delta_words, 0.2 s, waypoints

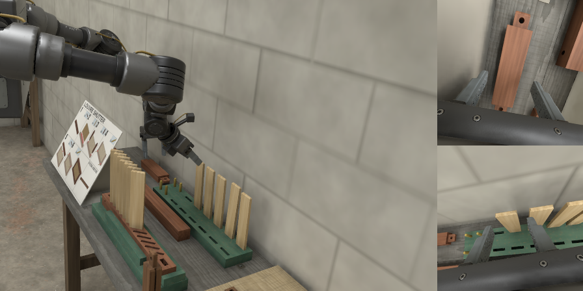R -32 556 1329, 56 71 43, 60 0 -80, 56. L -199 703 1684, 9 98 -15, -84 -1 -54, 72. Base. Camera 790, 4 35 93, 100 -10 0

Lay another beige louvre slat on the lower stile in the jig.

R right 12 down 12 away 17 cw 4 L right 0 B500500500
